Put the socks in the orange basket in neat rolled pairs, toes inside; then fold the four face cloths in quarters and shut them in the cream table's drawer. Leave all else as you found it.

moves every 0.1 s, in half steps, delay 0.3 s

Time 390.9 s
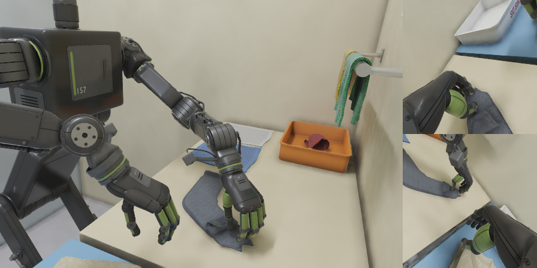C520 R480593365500600500600500506034t515522624i521571625m504571626r488572621l473573609e388522335 L527613390500600500445500584023t515472624i521434625m504434625r487434622l472432609e493568484

L497512503
L496514502
L499514503
L499510503
L499504503
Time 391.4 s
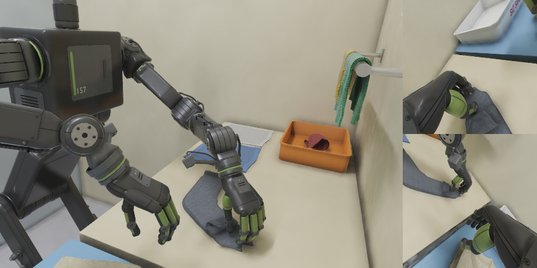C520 R480593365500600500600500506034t515522624i521571625m504571626r488572621l473573609e388522335 L527616390500600500445500584023t515472624i521434625m504434625r487434622l472432609e492569484

hold
hold
L498500505t500495500i500504500m500504500r500505500l500504500
L495500509
L494500511i500504500m500504500r500506500l500505500
L495500509t500496500i500504500m500504500r500506500l500504500
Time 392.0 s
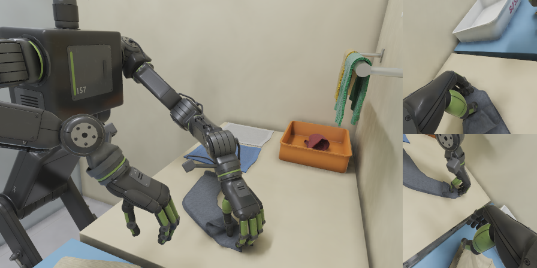C520 R480593365500600500600500506034t515522624i521571625m504571626r488572621l473573609e388522335 L527617390500600500445500584021t515471624i521435625m504435625r487435622l472433609e491569484

L497500508i500504500m500504500r500506500l500504500
L497500508t501497500i500504500m500504500r501506500l500504500
L497500508t501497500i500504500m500504500r501506500l500504500
Lt500497500i500504500m500504500r500506500l500504500
Li500504500m500505500r500506500l500505500
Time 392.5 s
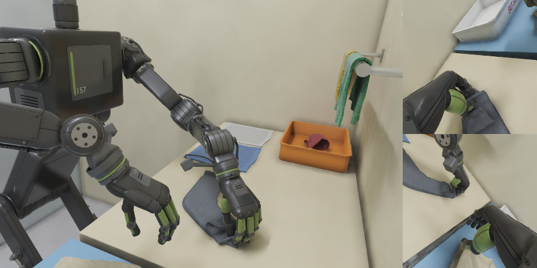C520 R480593365500600500600500506034t515522624i521571625m504571626r488572621l473573609e388522335 L526617392500600500445500584007t515464624i521442625m504442625r487445622l472440609e492570486

Lt500497500i500505500m500505500l500505500
Lt500496500i500505500m500505500l501505500
Lt500495500i500506499m500506500l501505500
Li500507498m500506499
L498500505498498501500t501490497m500504498
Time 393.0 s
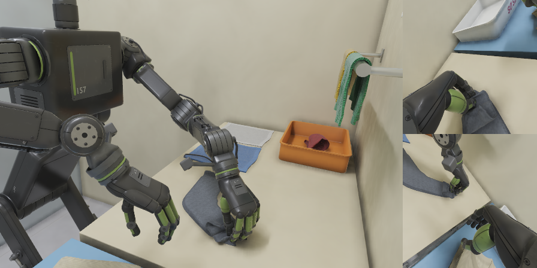C520 R480593365500600500600500506034t515522624i521571625m504571626r488572621l473573609e388522335 L526617392500600500445500584000t515463625i521447626m504448626r488453622l472448609e492571486

L498498505495498498500t501482494i499510497m501505497
L498492505491500495500t502477491i498512495m501507496
L498484505487500490500e505508526
L497478508482500488500
L495478509479500487500
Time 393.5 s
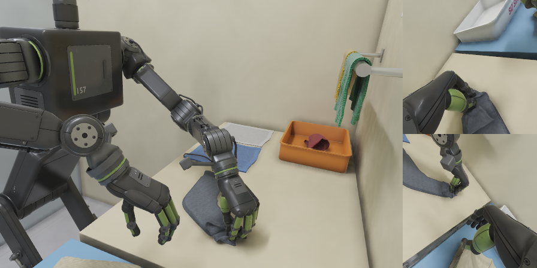C520 R480593365500600500600500506034t515522624i521571625m504571626r488572621l473573609e388522335 L526617392501600497445503583000t515463626i522449626m504449626r488453622l473451609e492571487

L495478509478500485500
L495480509478500485500
L496480511479498487500
L495482513479498487500
L491484515478498485500
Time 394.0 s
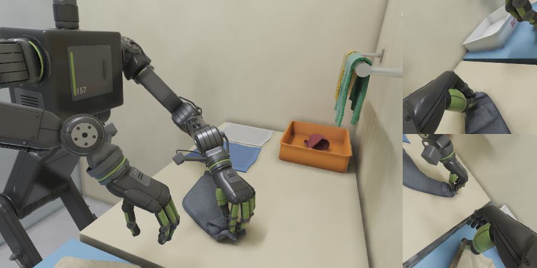C520 R480593365500600500600500506034t515522624i521571625m504571626r488572621l473573609e388522335 L525611393514597479447526581000t515464625i521450625m504450626r488453622l473451609e491577498

L488486516478498485500
L490486517482498488500
L493490514487498490500
L495494509490500493500
hold
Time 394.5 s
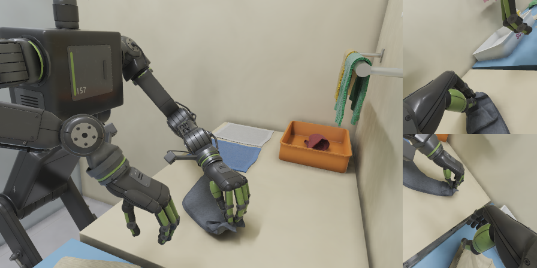C520 R480593365500600500600500506034t515522624i521571625m504571626r488572621l473573609e388522335 L524608396525589463450545574000t515464625i521450625m504450626r488453622l473451609e486583506

hold
L499498503
hold
hold
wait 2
L497498508497498497500
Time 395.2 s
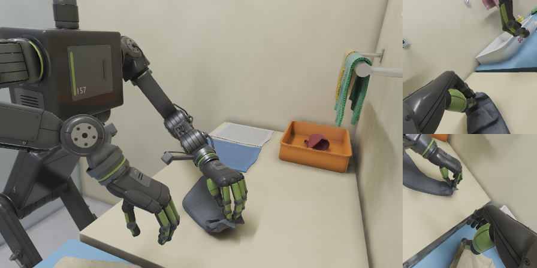C520 R480593365500600500600500506034t515522624i521571625m504571626r488572621l473573609e388522335 L523607397528586458451550571000t515464625i521450625m504450626r488453622l473451609e483587509

L493496514493498494500
L487496521488498492500
L484498524482496488500
L483500527479494487500
L482500528481494486500
L482504528484496489500
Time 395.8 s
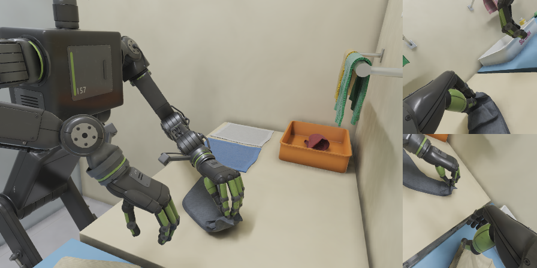C520 R480593365500600500600500506034t515522624i521571625m504571626r488572621l473573609e388522335 L521606400534581452453559566000t515463625i521450625m504450626r488453622l473451609e477592513

L482508528490498491500
L485512526492498492500
L486516523493498494500
L488520518
L491520515
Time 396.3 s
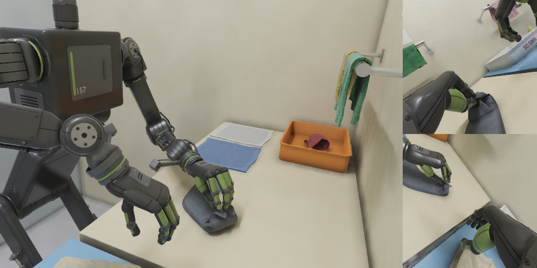C520 R480593365500600500600500506034t515522624i521571625m504571626r488572621l473573609e388522335 L517607406542571444457570557000t514463625i521450625m504450626r488453622l473451609e464598518

L493518510
L496512506
hold
hold
hold
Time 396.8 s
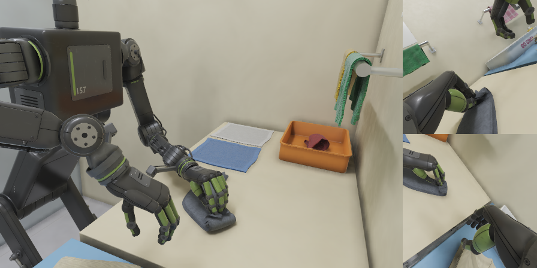C520 R480593365500600500600500506034t515522624i521571625m504571626r488572621l473573609e388522335 L514613409544569443458572555000t514463625i521450625m504450626r488453622l473451609e455601521

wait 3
L502494499t502478492
L504490498t502485495i500505498m500502498r499496500l499496501
L504490498t501497498i500495500m500494499r499489501l499492501
L502492499t501504499i500489500m500489499r500486500l500486500
Lt501505499i500488501m500490500l500489500
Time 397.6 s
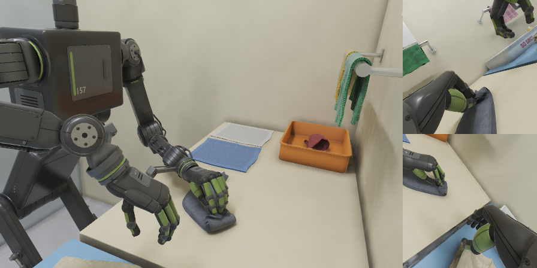C520 R480593365500600500600500506034t515522624i521571625m504571626r488572621l473573609e388522335 L515612409544569443458572555000t515464625i521450625m504449626r488452622l472450609e455601520

Lt500506500i500487500l500494499
L496498506t500503500i500496499m500498500l500497500
L492498512501500502500i500500499
L485500522503500503500
L481498526506500504500
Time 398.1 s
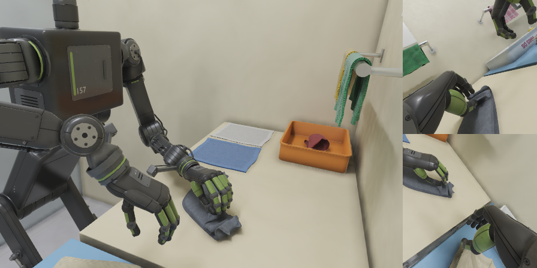C520 R480593365500600500600500506034t515522624i521571625m504571626r488572621l473573609e388522335 L515611408543569443458572555016t515468624i521436626m504438625r487438622l472436609e456601520

L482496523510500507500
L486492519513500510500t500499500e541482524
L490480513520500515500
L494470507524502520500
L495468502527504521500
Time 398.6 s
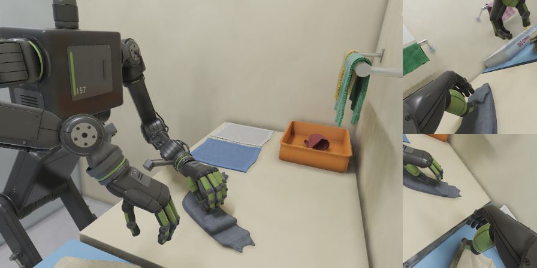C520 R480593365500600500600500506034t515522624i521571625m504571626r488572621l473573609e388522335 L511611413541574447455567559016t515469624i521438625m504438625r487438622l472435610e457600525

L496470502529504522500
L501476497529504522500
L505482491529504520500
L510488483529504520500
L516490476529502520500
